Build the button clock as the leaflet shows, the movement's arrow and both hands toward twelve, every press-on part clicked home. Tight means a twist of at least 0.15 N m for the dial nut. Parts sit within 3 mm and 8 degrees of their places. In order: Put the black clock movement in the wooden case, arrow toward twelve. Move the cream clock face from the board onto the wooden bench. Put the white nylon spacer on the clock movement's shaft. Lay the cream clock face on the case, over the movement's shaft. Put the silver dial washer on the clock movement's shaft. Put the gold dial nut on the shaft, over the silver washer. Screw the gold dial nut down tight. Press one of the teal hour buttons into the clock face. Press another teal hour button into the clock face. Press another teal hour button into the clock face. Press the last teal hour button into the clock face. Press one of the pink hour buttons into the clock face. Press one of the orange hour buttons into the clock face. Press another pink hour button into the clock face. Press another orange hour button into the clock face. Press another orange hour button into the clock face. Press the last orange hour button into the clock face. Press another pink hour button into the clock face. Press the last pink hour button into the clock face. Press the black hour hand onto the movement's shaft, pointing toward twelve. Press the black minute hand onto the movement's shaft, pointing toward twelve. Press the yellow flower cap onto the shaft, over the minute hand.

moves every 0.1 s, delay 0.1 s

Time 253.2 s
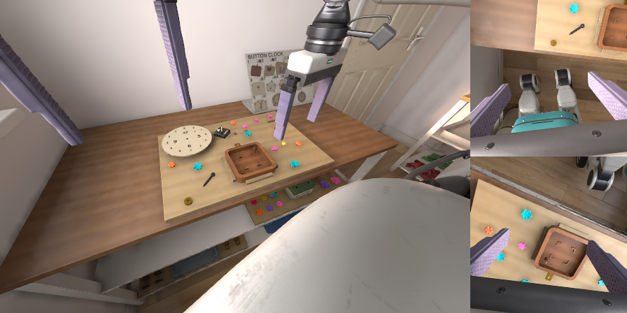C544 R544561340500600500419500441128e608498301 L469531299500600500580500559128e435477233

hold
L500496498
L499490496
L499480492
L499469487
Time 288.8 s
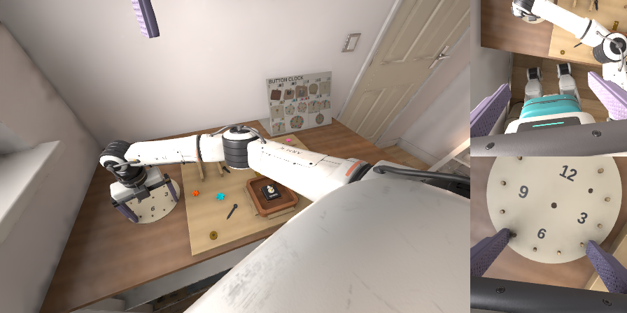C543 R428635317500600500583500556128e503561318 L465507287500600500579500561128e438471224

hold
R500500500
hold
hold
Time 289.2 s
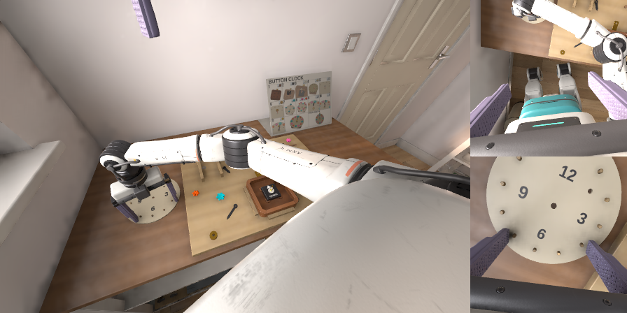C543 R428635317500600500583500556128e503560318 L465507287500600500579500561128e438471224

hold
hold
hold
R500491500
R502481500
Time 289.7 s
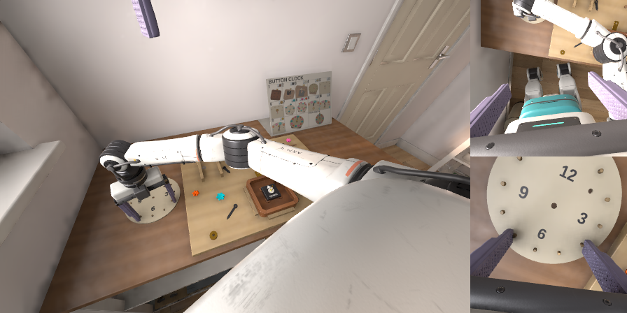C543 R429635317500600500583500556115e503560318 L465507287500600500579500561128e438471224

R512470501
R524465500
R537468501
R547476501
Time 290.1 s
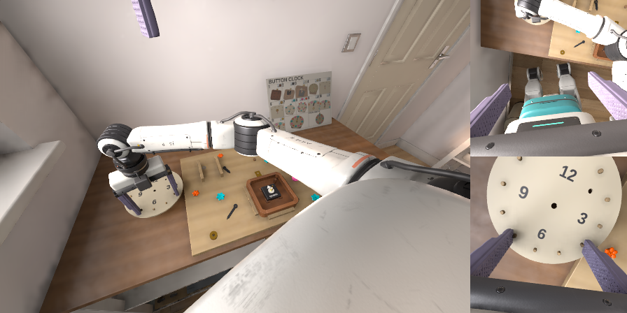C543 R436621317499600500583500556115e509556324 L465507287500600500579500561128e438471224

R552482500
R554485500
R555488501
R554491500
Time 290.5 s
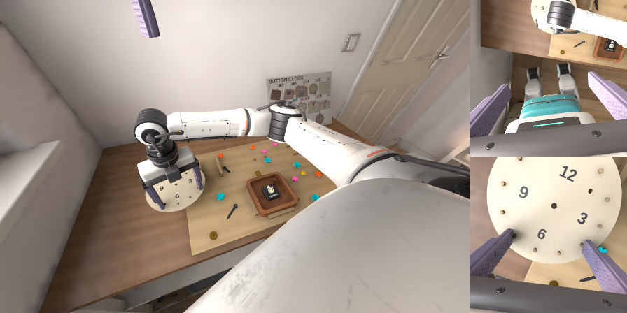C543 R459614318499600500583501556115e530554334 L465507287500600500579500561128e438471224

R554492500
R556493500
R556494501
R555495501
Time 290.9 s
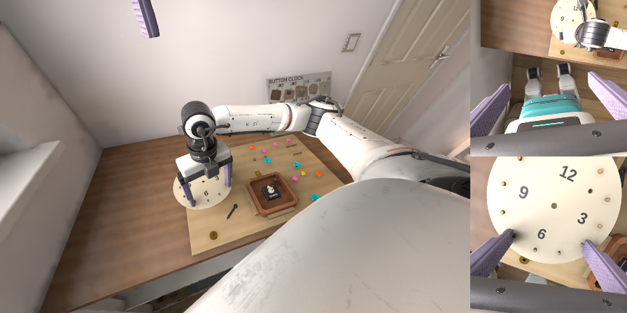C543 R483610318499600500583501556115e553553337 L465507287500600500579500561128e438471224

R555497500
R555498500
R555498501
R555499501
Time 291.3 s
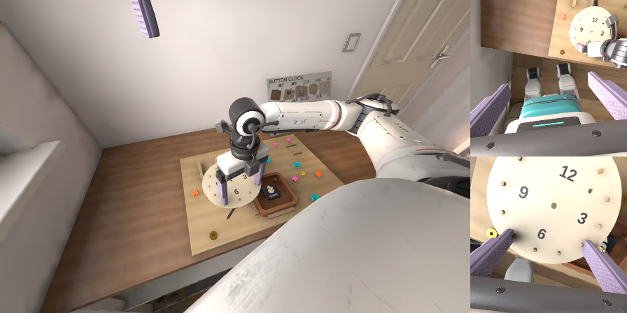C543 R507609319499600500583500557115e578549333 L465507287500600500579500561128e438471224

R556501500
R554502500
R548505500
R540508500
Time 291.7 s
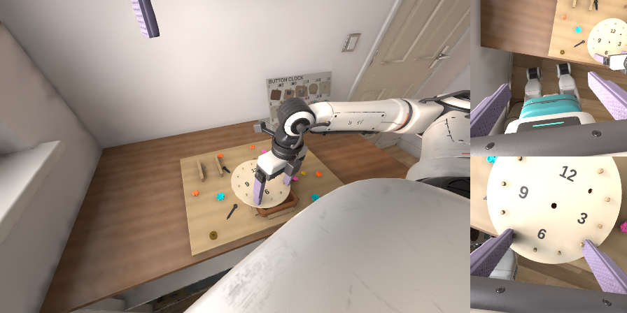C543 R532609319499600500582501557115e604541317 L465507287500600500579500561128e438472224

R524509501
R510509501
R503506500
R500502500
